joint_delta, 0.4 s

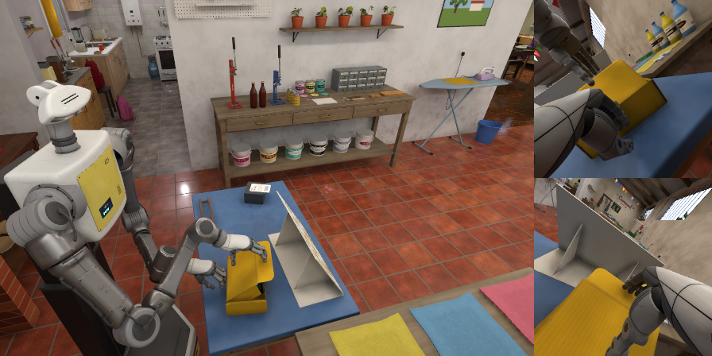R joints 28 20 -56 112 -11 -85 65, 589 -28 949, 25 2 -97, 97 5 25, 104, tips 9 -10 133, 24 112 135, 7 113 135, -11 113 131. L joints -4 2 -57 94 -59 -59 71, 457 -47 817, 41 -1 -91, -91 2 -41, 24, tips 15 -30 134, 25 -71 135, 6 -71 135, -11 -71 132. Torso joints 833. Base. Camera 646 -816 1821, 2 84 -54, 100 -2 0

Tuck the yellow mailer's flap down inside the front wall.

R503499503497510501496499t500500500i500500500m499499500r500500500 L501497501497499498500500t500499500i500499500m500500500r500500500 B500500500
